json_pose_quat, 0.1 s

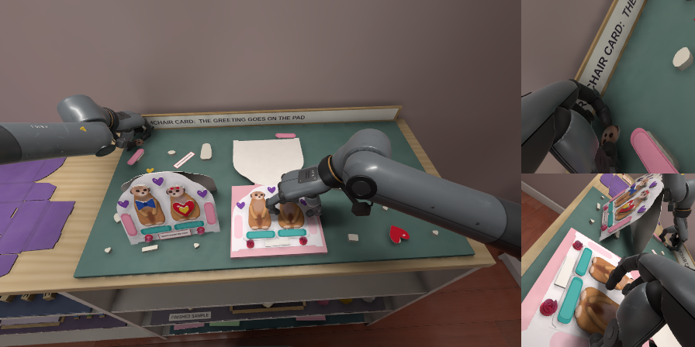R 431 -76 43, 0 3 -100, 16 99 3, 39, tips 17 8 116, 27 82 115, 6 45 65, -13 42 58. L 694 369 13, 13 20 -97, -90 43 -3, 10, tips 17 -27 108, 25 -63 109, 6 -45 65, -13 -42 58. Base. Camera 126 -1 554, 63 0 -77, -1 -100 0
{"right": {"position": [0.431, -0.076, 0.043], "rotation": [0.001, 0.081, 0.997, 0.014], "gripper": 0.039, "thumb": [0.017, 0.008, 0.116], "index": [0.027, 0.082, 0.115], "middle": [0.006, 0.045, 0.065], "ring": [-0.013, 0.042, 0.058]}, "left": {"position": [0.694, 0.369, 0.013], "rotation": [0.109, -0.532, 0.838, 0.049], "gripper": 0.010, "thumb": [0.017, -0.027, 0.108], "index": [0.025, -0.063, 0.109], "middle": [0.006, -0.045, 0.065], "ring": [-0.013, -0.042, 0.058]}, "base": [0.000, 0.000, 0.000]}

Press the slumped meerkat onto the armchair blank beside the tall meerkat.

{"right": {"position": [0.435, -0.091, 0.045], "rotation": [-0.002, 0.081, 0.997, -0.004], "thumb": [0.017, 0.009, 0.116], "index": [0.027, 0.084, 0.116], "middle": [0.006, 0.045, 0.071], "ring": [-0.013, 0.041, 0.063]}, "left": {"position": [0.694, 0.369, 0.012], "rotation": [0.109, -0.532, 0.838, 0.050], "gripper": 0.000, "thumb": [0.018, -0.031, 0.106], "index": [0.025, -0.058, 0.107], "ring": [-0.013, -0.041, 0.058]}}
